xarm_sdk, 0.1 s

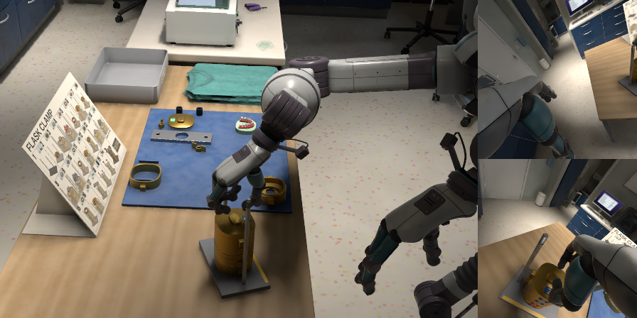R 745 152 174, 0 1 -100, 95 31 0, 13, tips 25 34 133, 26 81 135, 9 54 93. L 476 491 322, 1 0 -100, -92 -39 -1, 119, tips 22 14 152, 30 -130 154, 6 -130 154. Base. Camera 792 1243 1019, -4 -84 -54, -100 2 4
right.set_servo_cartesian([745.2, 151.9, 174.2, -179.9, -0.4, 107.8])
right.set_gripper_position(92)
right.move_thumb(24.5, 34.4, 133.1)
right.move_index(26.0, 81.3, 135.0)
right.move_middle(8.7, 54.1, 92.7)
left.set_servo_cartesian([475.6, 491.5, 321.9, -179.6, -0.3, -67.2])
left.set_gripper_position(850)
left.move_thumb(21.5, 13.7, 151.9)
left.move_index(29.9, -129.6, 153.6)
left.move_middle(5.8, -130.1, 154.5)
base.move(0.0, 0.0, 0.0)

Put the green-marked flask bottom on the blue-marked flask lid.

right.set_servo_cartesian([745.2, 151.9, 187.2, -179.9, -0.4, 107.7])
right.set_gripper_position(93)
right.move_thumb(24.6, 34.3, 133.1)
right.move_index(26.5, 81.4, 134.8)
right.move_middle(8.7, 54.0, 93.0)
left.set_servo_cartesian([475.5, 491.4, 321.9, -179.6, -0.3, -67.2])
base.move(0.1, -0.1, 0.0)
